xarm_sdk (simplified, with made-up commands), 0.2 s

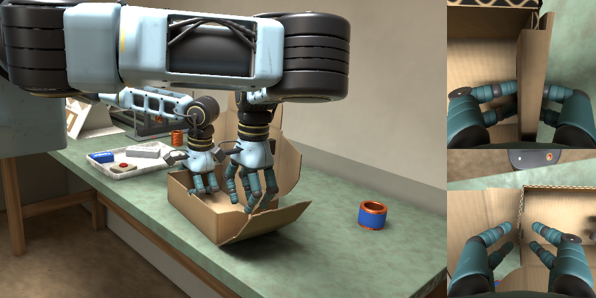R 455 -119 85, 1 0 -100, 3 100 0, 30, tips 19 -22 131, 19 24 130, -19 21 131, -19 -22 131. L 472 109 -1, 0 8 -100, 7 99 8, 5, tips 19 10 107, 19 -11 105, -19 -11 105, -19 10 105. Base. Camera -54 -715 454, 56 76 -32, 81 -58 4
right.set_servo_cartesian([455.2, -118.7, 84.7, -179.9, 0.4, 178.1])
right.set_gripper_position(227)
right.move_thumb(19.0, -22.2, 130.9)
right.move_index(18.6, 23.9, 129.9)
right.move_middle(-18.6, 21.2, 131.1)
right.move_ring(-18.6, -21.6, 130.9)
left.set_servo_cartesian([472.3, 108.5, -0.8, 175.3, -0.5, 176.1])
left.set_gripper_position(39)
left.move_thumb(18.6, 10.0, 106.6)
left.move_index(18.6, -11.3, 105.1)
left.move_middle(-18.6, -11.1, 104.7)
left.move_ring(-18.6, 9.8, 105.0)
base.move(0.0, 0.0, 0.0)

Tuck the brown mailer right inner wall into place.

right.set_servo_cartesian([451.7, -148.7, 133.2, -180.6, 0.0, 176.6])
right.set_gripper_position(213)
right.move_thumb(19.1, -23.1, 130.8)
right.move_index(18.6, 21.8, 130.6)
right.move_middle(-18.6, 22.3, 131.1)
right.move_ring(-18.6, -22.2, 130.9)
left.set_servo_cartesian([472.4, 107.8, -3.8, 175.3, -0.7, 176.0])
left.set_gripper_position(13)
left.move_thumb(18.6, 7.7, 105.1)
left.move_index(18.6, -10.0, 104.9)
left.move_middle(-18.6, -8.8, 104.6)
left.move_ring(-18.6, 5.6, 103.8)
